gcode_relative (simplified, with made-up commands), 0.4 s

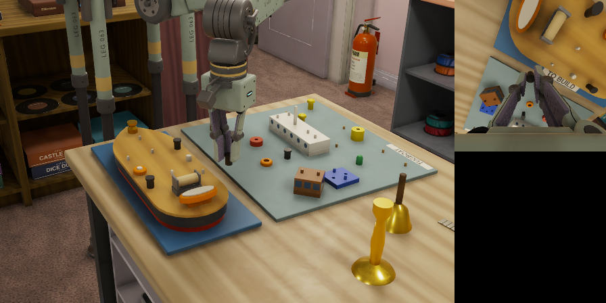R 803 -156 109, 1 0 -100, -90 -44 -1, 14. Base. Camera 1593 -656 587, -75 47 -46, 53 85 0

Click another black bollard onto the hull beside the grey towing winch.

G91 G1 X-30.5 Y-28.2 Z-6.5 A0.0 B0.0 C0.0 S7.7
